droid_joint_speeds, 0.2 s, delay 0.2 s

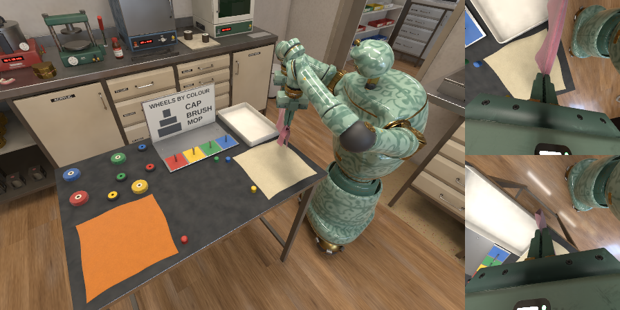R joints 131 30 -77 104 -118 137 -50, 479 -110 161, 0 0 -100, -98 21 0, 2. L joints 132 20 -81 89 162 -136 23, 520 66 163, 0 1 -100, -98 22 0, 3. Torso joints 137. Base. Camera 861 780 691, -13 -72 -68, -99 15 2

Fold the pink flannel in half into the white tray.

[0.00, 0.00, 0.01, 0.01, 0.00, 0.00, 0.01, 1.00, 0.01, 0.01, 0.00, 0.02, 0.00, 0.00, 0.01, 0.95, 0.000, 0.037, -0.290, 0.48]
